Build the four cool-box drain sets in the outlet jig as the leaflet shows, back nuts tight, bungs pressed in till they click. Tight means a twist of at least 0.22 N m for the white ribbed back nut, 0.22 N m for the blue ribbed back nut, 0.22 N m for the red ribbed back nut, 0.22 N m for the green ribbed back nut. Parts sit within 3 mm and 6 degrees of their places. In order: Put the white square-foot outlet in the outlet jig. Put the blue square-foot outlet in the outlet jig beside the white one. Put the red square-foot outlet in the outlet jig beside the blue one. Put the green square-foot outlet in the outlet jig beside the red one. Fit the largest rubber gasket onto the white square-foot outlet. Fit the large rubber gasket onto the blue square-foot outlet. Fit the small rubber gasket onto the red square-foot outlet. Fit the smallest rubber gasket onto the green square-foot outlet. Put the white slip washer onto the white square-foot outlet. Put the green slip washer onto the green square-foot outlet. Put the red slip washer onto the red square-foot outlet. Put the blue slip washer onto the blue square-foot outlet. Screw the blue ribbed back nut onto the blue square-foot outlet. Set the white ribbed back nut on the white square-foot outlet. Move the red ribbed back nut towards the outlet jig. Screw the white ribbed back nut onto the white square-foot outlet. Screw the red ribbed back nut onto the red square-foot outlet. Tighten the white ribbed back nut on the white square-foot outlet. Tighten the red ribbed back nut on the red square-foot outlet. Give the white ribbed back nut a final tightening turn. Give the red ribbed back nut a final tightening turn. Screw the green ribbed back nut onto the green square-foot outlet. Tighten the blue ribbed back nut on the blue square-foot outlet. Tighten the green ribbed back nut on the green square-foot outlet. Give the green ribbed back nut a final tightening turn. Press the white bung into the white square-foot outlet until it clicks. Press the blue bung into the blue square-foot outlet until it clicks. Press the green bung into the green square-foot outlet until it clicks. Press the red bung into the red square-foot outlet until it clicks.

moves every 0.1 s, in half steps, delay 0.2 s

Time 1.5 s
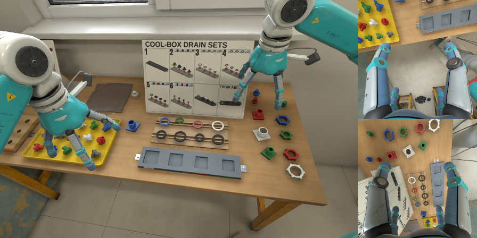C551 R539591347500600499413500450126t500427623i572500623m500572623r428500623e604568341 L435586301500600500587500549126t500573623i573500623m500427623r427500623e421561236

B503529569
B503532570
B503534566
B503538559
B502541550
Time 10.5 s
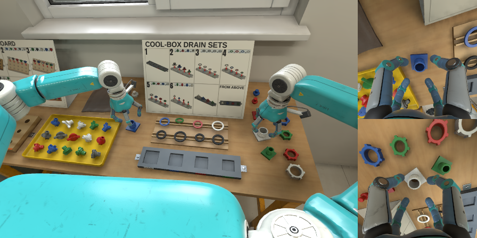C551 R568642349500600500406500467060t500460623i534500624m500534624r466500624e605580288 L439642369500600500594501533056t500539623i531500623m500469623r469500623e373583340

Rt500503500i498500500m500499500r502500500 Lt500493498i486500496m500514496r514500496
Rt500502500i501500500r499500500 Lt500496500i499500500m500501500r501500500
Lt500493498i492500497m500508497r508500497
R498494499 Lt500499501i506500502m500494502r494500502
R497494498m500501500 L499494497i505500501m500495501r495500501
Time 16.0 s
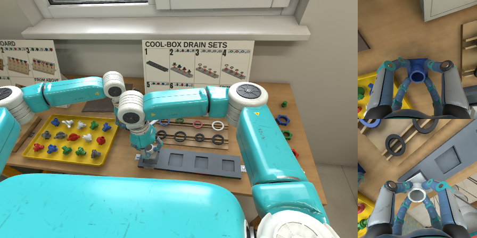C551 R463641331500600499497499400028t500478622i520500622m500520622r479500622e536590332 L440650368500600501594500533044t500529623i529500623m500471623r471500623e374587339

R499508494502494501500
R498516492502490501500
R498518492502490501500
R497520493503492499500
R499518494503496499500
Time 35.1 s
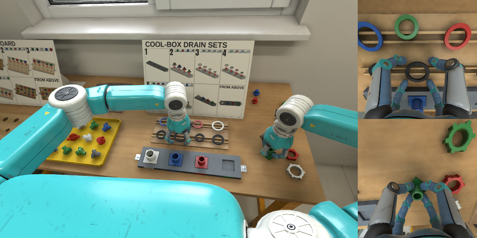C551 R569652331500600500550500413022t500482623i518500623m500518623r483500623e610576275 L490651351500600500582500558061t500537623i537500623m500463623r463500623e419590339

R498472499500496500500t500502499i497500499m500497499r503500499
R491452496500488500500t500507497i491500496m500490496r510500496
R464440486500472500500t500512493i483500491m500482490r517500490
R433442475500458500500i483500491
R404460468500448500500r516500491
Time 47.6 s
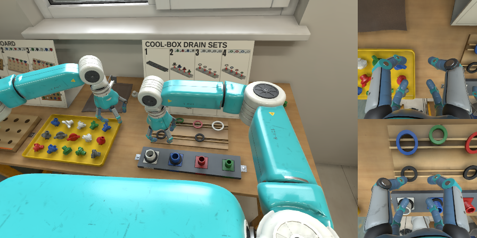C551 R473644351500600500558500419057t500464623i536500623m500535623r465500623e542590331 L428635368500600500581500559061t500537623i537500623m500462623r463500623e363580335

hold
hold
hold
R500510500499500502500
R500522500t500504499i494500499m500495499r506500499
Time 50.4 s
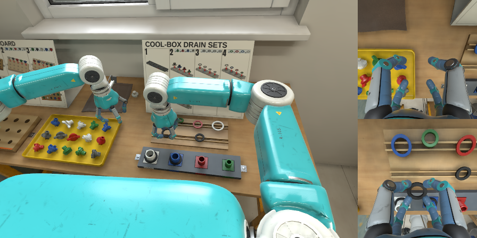C551 R483640344499600500558500419036t500475623i524500623m500524622r475500623e557588328 L428635368500600500581500559061t500537623i537500623m500462623r463500623e363580335

R582496429
R571500439
R554506454
R535512468499500497500
R518508483
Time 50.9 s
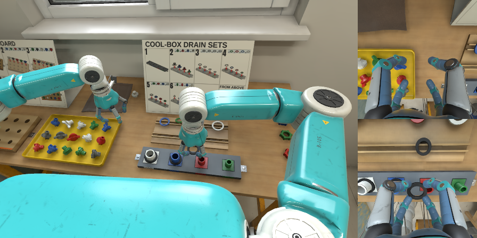C551 R505639326499600500558501419036t500475623i524500623m500524622r475500623e578588318 L428635368500600500581500559061t500537623i537500623m500462623r463500623e363580335

hold
hold
hold
R498510499
R498522499502500501500
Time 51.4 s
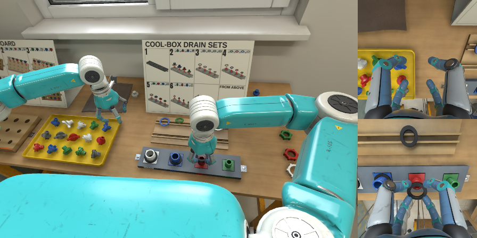C551 R508640323500600500558500419036t500475623i524500623m500524622r475500623e580588317 L428635368500600500581500559061t500537623i537500623m500462623r463500623e363580335

R499522497
R499514497
R500510500
R500510500
R499512497
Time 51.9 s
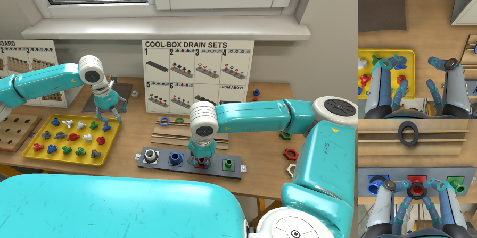C551 R508646323500600501558501419036t500475623i524500623m500524622r475500623e580592316 L428635368500600500581500559061t500537623i537500623m500462623r463500623e363580335

R499514497
R501516498
R501514498
R498508499
Ri492501497r508501497
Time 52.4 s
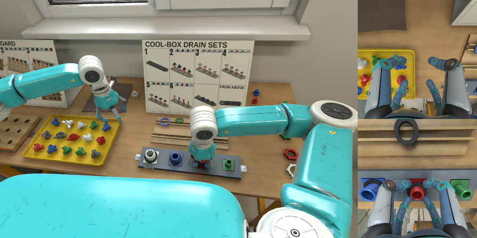C551 R508650323500600501558501419036t500475623i524500623m500524622r475500623e581594316 L428635368500600500581500559061t500537623i537500623m500462623r463500623e363580335

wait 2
Rt500502499i496501499m500497499r504501499
R501496498500498500500t500499500i500500501m500499500r500500501
Rt500499500i502500500m500502500r498500500
R499494497t500497500i503500500m500503500r497500500
R499482497t500496500i504500500m500504500r496500500e498486503
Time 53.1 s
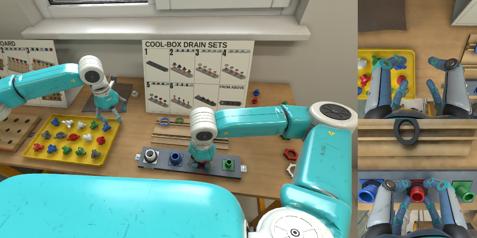C551 R508650323500600501559501419038t500473623i525500624m500525623r475500623e580595316 L428635368500600500581500559061t500537623i537500623m500462623r463500623e363580335

R499466497t500494500i507500500m500507500r493500500e497476505
R501452498e499468504
R499448504t500497500m500505500
R500464533
R501486565t500499500
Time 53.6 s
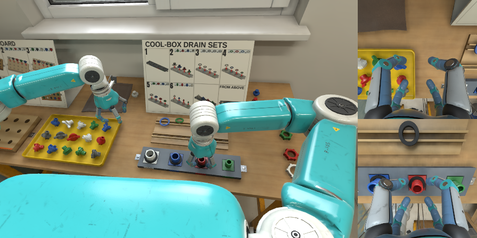C551 R508642323500600501559501419051t500467623i532500623m500532623r467500623e580588317 L428635368500600500581500559061t500537623i537500623m500462623r463500623e363580335

R503506588498502499500i501500500
R503518595
R500526577500502500500
R501526550
R501518524
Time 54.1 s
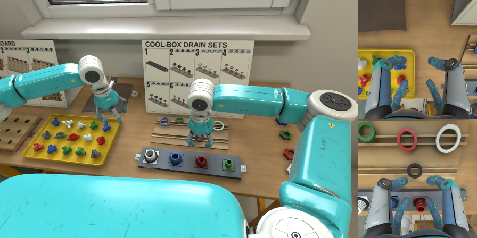C551 R509644345500600499558499418053t500466623i534500623m500533623r467500623e576589319 L428635368500600500581500559061t500537623i537500623m500462623r463500623e363580335

hold
hold
hold
R498508499i499500500
R497520501t500504499i493500498m500495499r506500499
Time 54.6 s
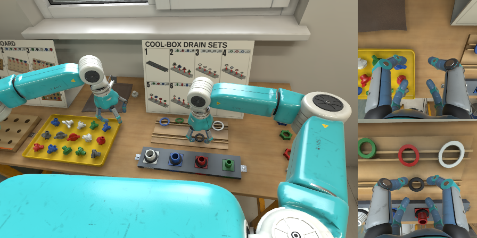C551 R509647348500600500558500418053t500466623i534500623m500533623r467500623e576591320 L428635368500600500581500559061t500537623i537500623m500462623r463500623e363580335

R497522501t500502500i498500500m500498500r502500500
R497516501t500503500i495500499m500495500r505500499
R498508499t500500501i502500501m500501501r499500501
hold
hold
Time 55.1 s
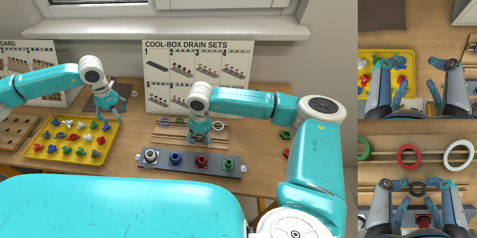C551 R508652348500600500558500418047t500469623i529500623m500530623r470500623e575593320 L428635368500600500581500559061t500537623i537500623m500462623r463500623e363580335

Ri501500500r499500500
Rt500505500i495500500m500495500r505500500
Rt500506500i491500500m500489500r506500500
R503498499t500506500i494500500m500494500
Rt500506500i494500500m500494500r506500500
Rt500502499i498500499m500498499r502500499
Rt500505498i492500497m500492497r507500497
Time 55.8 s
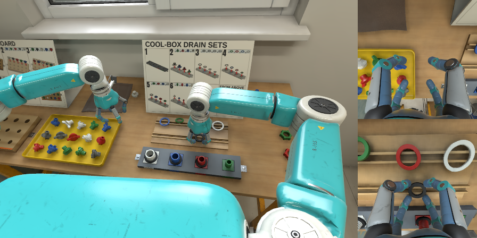C551 R509652348500600500558500418035t500475623i525500623m500524623r475500624e575593320 L428635368500600500581500559061t500537623i537500623m500462623r463500623e363580335

Rt500506497i490500496m500489496r509500496
Rt500506498i491500497m500491497
R499494497
R501476496r507500498
R505456492
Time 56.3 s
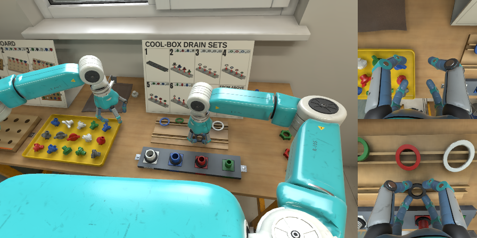C551 R509652348500600500558500418032t500477623i522500623m500522623r477500622e575593320 L428635368500600500581500559061t500537623i537500623m500462623r463500623e363580335

R520444473
R538444449
R558458426
R567474412500498500500
R566486414
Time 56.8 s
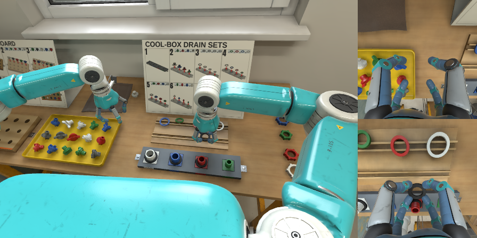C551 R517640338500600500558500418032t500477623i522500623m500522623r477500623e585586314 L428635368500600500581500559061t500537623i537500623m500462623r463500623e363580335

R557496423
R544506440
R532510459
R516506479501500498500
hold
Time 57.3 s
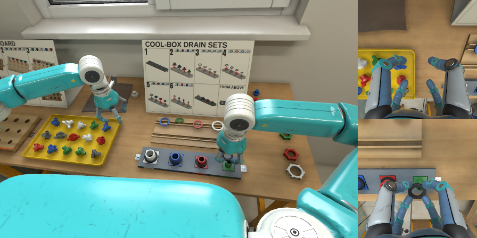C551 R531640320500600501558501419032t500477623i522500623m500522623r477500623e599583298 L428635368500600500581500559061t500537623i537500623m500462623r463500623e363580335

hold
hold
R500510500
R497522501501500498500e499508504
R498520499 L500496500
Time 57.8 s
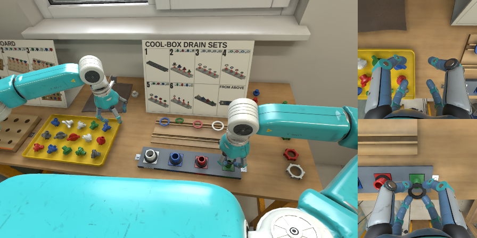C551 R531641319500600501558501419032t500477623i522500623m500522623r477500623e600583297 L428635368500600500581500559061t500537623i537500623m500462623r463500623e363580335

R500512500
R501510498
R500510500
R498510499
R499512497
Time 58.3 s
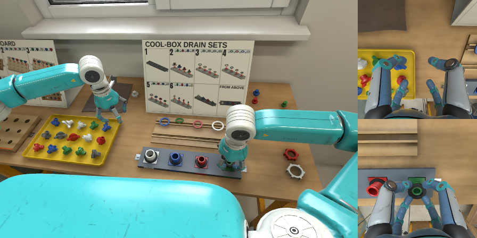C551 R531646320501600502558501419032t500477623i522500623m500522623r477500623e599586298 L428635368500600500581500559061t500537623i537500623m500462623r463500623e363580335

R499514497
R501514498
R500508500
hold
hold
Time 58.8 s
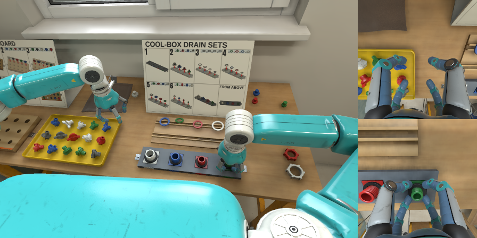C551 R531651320501600501558500419032t500477623i522500623m500522623r477500623e599588298 L428635368500600500581500559061t500537623i537500623m500462623r463500623e363580335

hold
Rt500503499i496499499m500496499r504499499
Rt500499500i499500500m500499500r501500500
Rt500498500i501500500m500502500r498500500
R499492497t500497500i503500500m500503500r497500500
R499480497t500496500i504500500m500504500r496500500
R501466498t500492500i509500500m500509500r492500500
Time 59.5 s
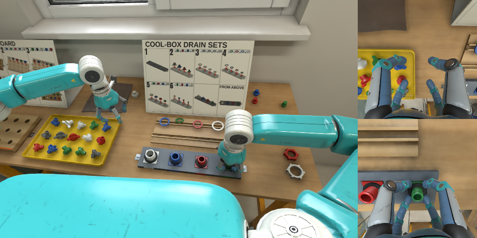C551 R531650320501600501558500419035t500475623i524500623m500524623r476500623e599588298 L428635368500600500581500559061t500537623i537500623m500462623r463500623e363580335

R501454498500498500500t500490500i512500500m500512500r489500500
R499448502500494500500t500492500
R497458527500470500500t500495500
R496476554498442499500r497500500
R494490579497418498500
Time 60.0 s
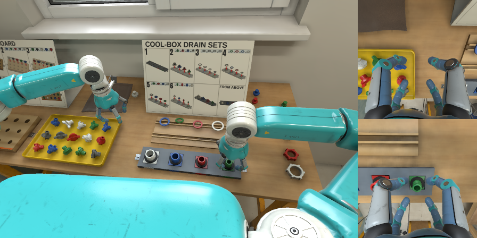C551 R531640321501600502562501422057t500464623i535500623m500535623r465500623e599582298 L428635368500600500581500559061t500537623i537500623m500462623r463500623e363580335

R492498593498406499500
R493504595498402499500
R493508595500400500500e462504540
R493512591500402500500
R493516584500410500500
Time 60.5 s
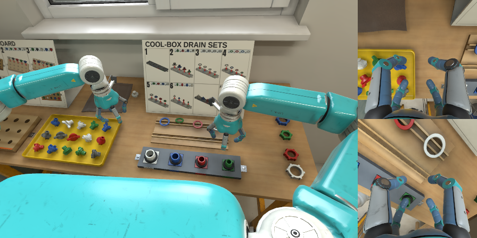C551 R529640344501600500600499491060t500463623i537500623m500537623r463500623e590584309 L428635368500600500581500559061t500537623i537500623m500462623r463500623e363580335

R496524562500426500500
R498526537500444500500
R499518516502470501500
R501504503503490499500
R499498497
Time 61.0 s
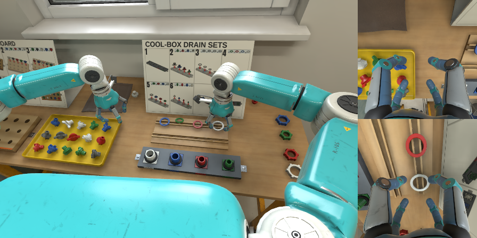C551 R528647361500600499583501556060t500463623i537500623m500537623r463500623e583587315 L428635368500600500581500559061t500537623i537500623m500462623r463500623e363580335

R499496497500500500500
hold
R498500499
R498510499
R498520499
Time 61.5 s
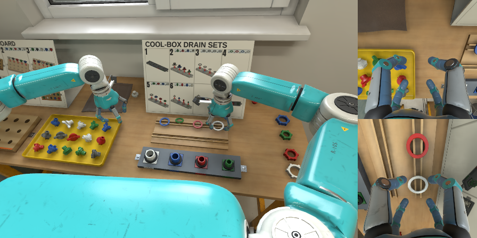C551 R528647362500600500582500558060t500463623i537500623m500537623r463500623e583587315 L428635368500600500581500559061t500537623i537500623m500462623r463500623e363580335

R497522501
R499518502
R500510500
hold
hold
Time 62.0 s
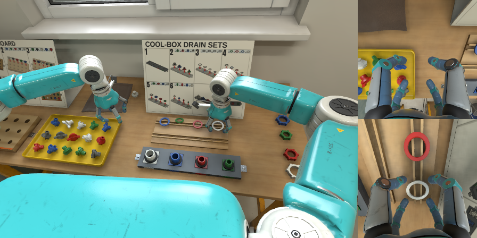C551 R528652362500600500582500558060t500463623i537500623m500537623r463500623e582590315 L428635368500600500581500559061t500537623i537500623m500462623r463500623e363580335

hold
Rt500508500i492500500m500492500r508500500
Rt500502500i497500500m500497500r503500500
Rt500506499i491500498m500491498r509500498
Rt500505500i495500500m500495500r505500500
Rt500504500
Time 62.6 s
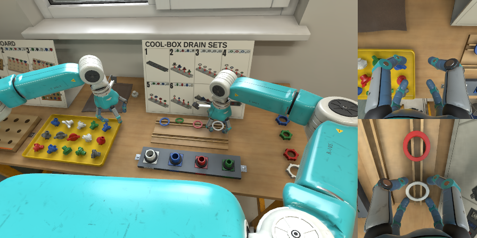C551 R528653362500600500582500558052t500467623i533500623m500533623r467500623e582590315 L428635368500600500581500559061t500537623i537500623m500462623r463500623e363580335

Rt500504501i497500501m500497501r503500501
Rt500501500i498500500m500498500r502500500
R498494499t500504499i493500498m500493498r507500498
R497476498t500505498i492500497m500492497
R488452492t500507498i490500497m500490497r509500497
R461442479
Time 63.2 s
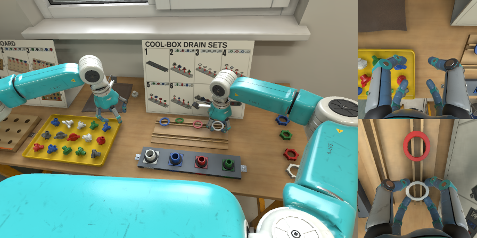C551 R527652362500600500582500558043t500471623i528500623m500528623r472500623e582589315 L428635368500600500581500559061t500537623i537500623m500462623r463500623e363580335

R431446462
R404462449
R387478443
R382490440
R382492440502500501500
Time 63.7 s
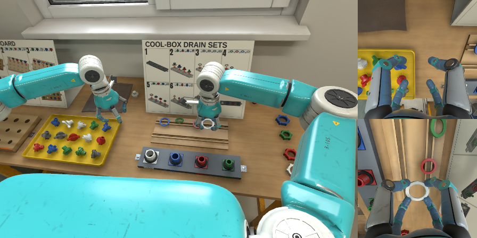C551 R510640353500600500582500558042t500472623i528500623m500528623r472500623e573586322 L428635368500600500581500559061t500537623i537500623m500462623r463500623e363580335

R382492440
R383492441
R390494445
R404500449
R427508462
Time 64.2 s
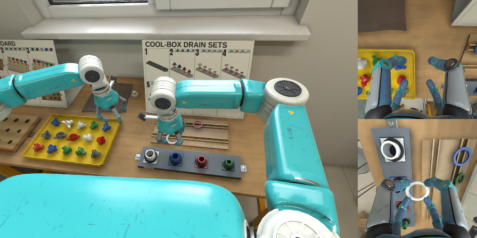C551 R478638337500600501582500558042t500472623i528500623m500528623r472500623e547586331 L428635368500600500581500559061t500537623i537500623m500462623r463500623e363580335

R450512474
R474508485
hold
hold
hold
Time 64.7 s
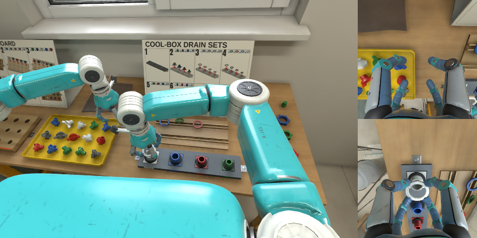C551 R463641330500600501582500558042t500472623i528500623m500528623r472500623e535588332 L428635368500600500581500559061t500537623i537500623m500462623r463500623e363580335

R500510500
R500520500502500501500
R501520498
R499514497
R498510499
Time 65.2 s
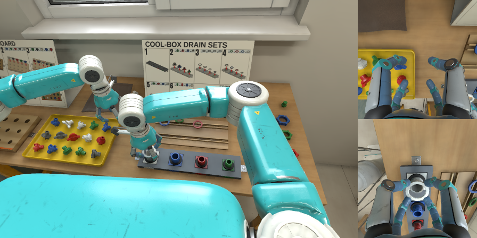C551 R463644330499600501582500558042t500472623i528500623m500528623r472500623e536590331 L428635368500600500581500559061t500537623i537500623m500462623r463500623e363580335

R498510499
R501512498
R501514498
R501516498
R499514497
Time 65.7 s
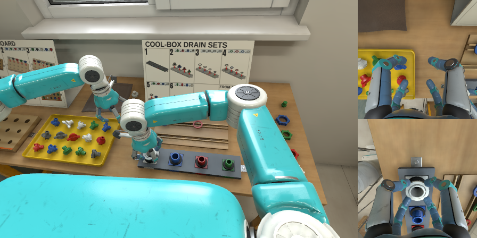C551 R463648330499600501582500558042t500472623i528500623m500528623r472500623e536592331 L428635368500600500581500559061t500537623i537500623m500462623r463500623e363580335

hold
hold
R500498500
hold
Rt500505498i494500498m500494498r506500498
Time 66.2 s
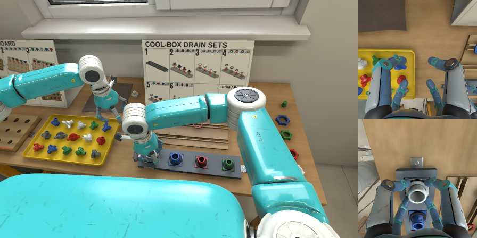C551 R463650330499600501582500558042t500472623i528500623m500528623r472500623e536593331 L428635368500600500581500559061t500537623i537500623m500462623r463500623e363580335

R501498498500498500500t500502500i498500500m500498500r502500500
Rt500499500i501500500m500501500r499500500
Rt500498500i502500500m500502500r498500500
R499496497t500497500i503500500m500503500r497500500
R499482497t500496500i504500500m500504500r496500500
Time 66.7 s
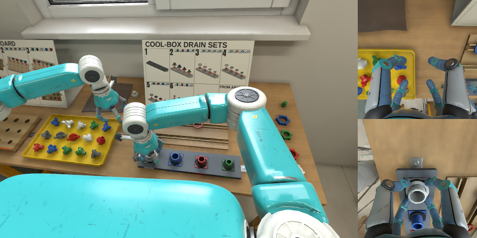C551 R463650330499600501581500558044t500471623i529500623m500529623r471500623e536593331 L428635368500600500581500559061t500537623i537500623m500462623r463500623e363580335

R499466497t500493500i507500500m500507500r493500500
R500452500
R503446502
R516458523496500499500
R532476550490500501500m500501500
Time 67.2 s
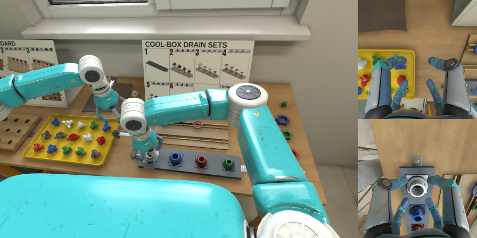C551 R463643330499600501581500558058t500464623i536500623m500536623r464500623e536588332 L428635368500600500581500559061t500537623i537500623m500462623r463500623e363580335

R548492577486500500500
R559500593483500501500
R563504601482500502500
R565506602482500502500
R560508594483502501500
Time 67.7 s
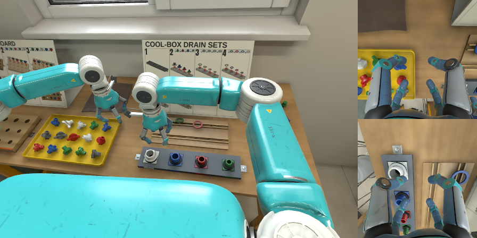C551 R475639349498599489581508558060t500463623i537500623m500537623r463500623e545587331 L428635368500600500581500559061t500537623i537500623m500462623r463500623e363580335

R552512582486500500500
R539516561490500501500
R528518542493500500500
R513510520
hold
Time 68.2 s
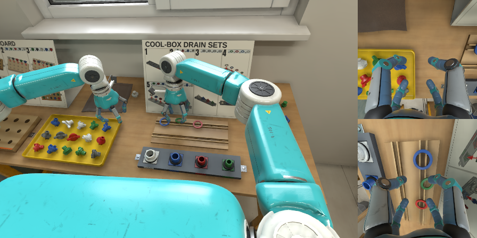C551 R489643370497597475581517556060t500463623i537500623m500537623r463500623e540589331 L428635368500600500581500559061t500537623i537500623m500462623r463500623e363580335

R500498500
hold
R500500500t500504500i496500500m500496500r504500500
R499512502501502503500t500505500i495500500m500495500r505500500
R498524506502502504500t500505500i495500500m500495500
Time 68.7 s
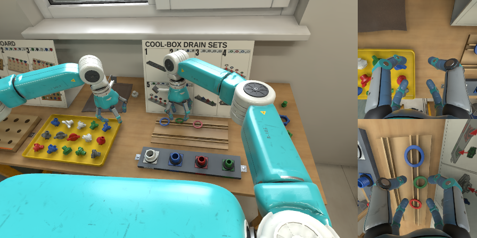C551 R490645372497597474581517556060t500463623i537500623m500537623r463500623e539589331 L428635368500600500581500559061t500537623i537500623m500462623r463500623e363580335

R499530502502502504500t500505500i495500500m500495500r505500500
R498530496t500503499i496500499m500496499
R499518494t500506498i491500498m500491498r508500498
Rt500501500i498500500m500498500r501500500
Rt500504500i495500499m500495499r505500499
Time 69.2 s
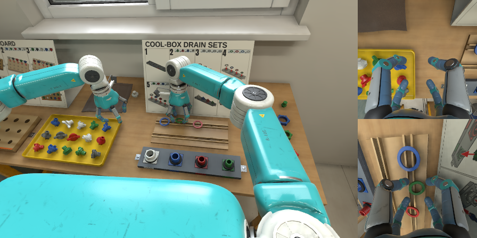C551 R489652373494597475582519555046t500470623i530500623m500530623r470500623e539593331 L428635368500600500581500559061t500537623i537500623m500462623r463500623e363580335

Rt500498501i503500501m500503501r498500501
Rt500502501i498500501m500498501r502500501
R499496497t500504501i497500501m500497501r503500501
R499496497500498500500
R499498497t500506500i495500500m500495500r505500500
R499498497t500502500i499500500m500499500r501500500
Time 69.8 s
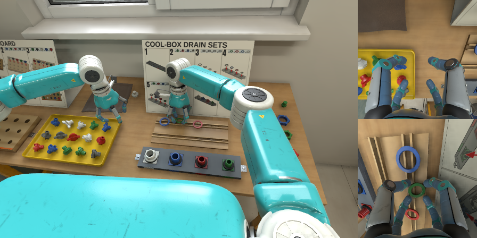C551 R489652373495597475581519555035t500476624i525500623m500524623r475500623e539593331 L428635368500600500581500559061t500537623i537500623m500462623r463500623e363580335

Rt500505498i493500498m500493498r507500498
R499498497t500506497i491500496m500491496r509500496
Ri492500497r508500497
Rt500506498m500492497r508500497
hold
Rm500494499
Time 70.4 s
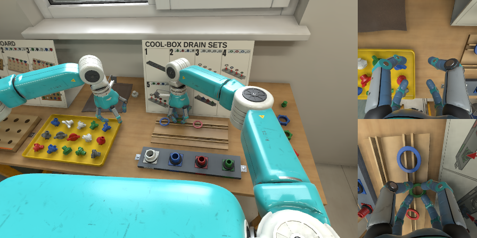C551 R489652372495597475581519555027t500479623i519500622m500520622r479500622e539593331 L428635368500600500581500559061t500537623i537500623m500462623r463500623e363580335

hold
hold
R499498497
R499496497504500501500
R500494493524500496500
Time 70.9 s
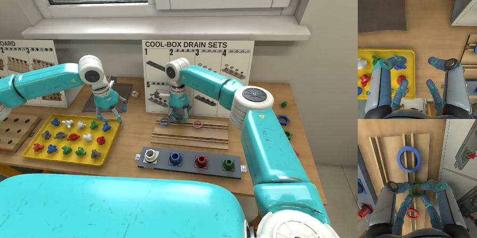C551 R489652372495597475581519555027t500480623i519500622m500520623r479500622e539593331 L428635368500600500581500559061t500537623i537500623m500462623r463500623e363580335

R498492484543500492500t500503499i498500499m499496498r503500499
R496494476549500491500i497500499r503500499
R496498473543500492500i499500500m500496498
R498500482525500495500r501500500
R498504492i499500500
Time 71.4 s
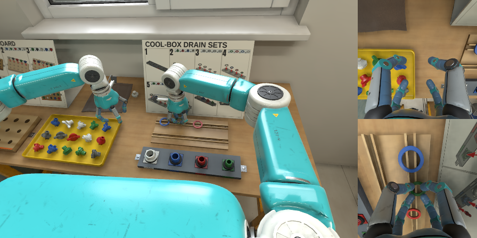C551 R489651370500600506581497558022t500483622i517500621m500519622r483500621e551590330 L428635368500600500581500559061t500537623i537500623m500462623r463500623e363580335

R499506497500500500500r501500500
hold
R501504498
hold
R500498500500500500500
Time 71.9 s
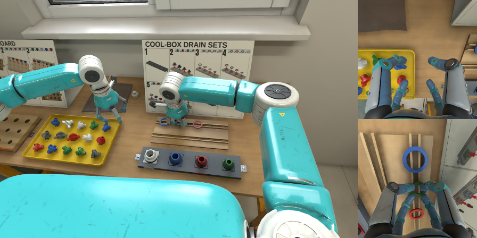C551 R488651368501599513581492557022t500484621i516500621m500520622r483500621e552589329 L428635368500600500581500559061t500537623i537500623m500462623r463500623e363580335

hold
hold
hold
R501498498
hold
R498498499m500497499
